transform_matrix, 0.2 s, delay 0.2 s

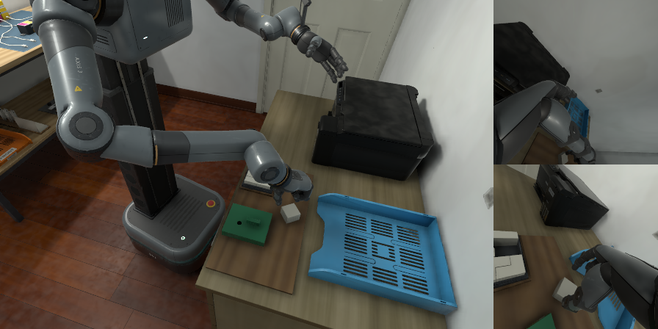R 600 -98 87, 0 2 -100, 64 77 2, 36, tips 17 11 124, 27 83 125, 6 44 75, -13 41 66. L 543 199 355, 45 -89 -10, -80 -45 41, 96, tips 17 13 122, 29 -106 123, 6 -107 125, -18 -107 121. Base. Camera 711 -608 718, -32 63 -71, 87 48 4
right matrix: -0.769 0.640 0.004 0.600 0.639 0.769 0.021 -0.098 0.011 0.019 -1.000 0.087; gripper: 0.036; thumb: 0.017 0.011 0.124; index: 0.027 0.083 0.125; middle: 0.006 0.044 0.075; ring: -0.013 0.041 0.066
left matrix: 0.402 -0.796 0.453 0.543 0.107 -0.450 -0.886 0.199 0.909 0.405 -0.096 0.355; gripper: 0.096; thumb: 0.017 0.013 0.122; index: 0.029 -0.106 0.123; middle: 0.006 -0.107 0.125; ring: -0.018 -0.107 0.121
base: 0.000 0.000 0.000

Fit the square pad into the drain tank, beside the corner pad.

right matrix: -0.640 0.768 0.013 0.613 0.768 0.640 0.020 -0.104 0.007 0.023 -1.000 0.064; thumb: 0.017 0.010 0.124
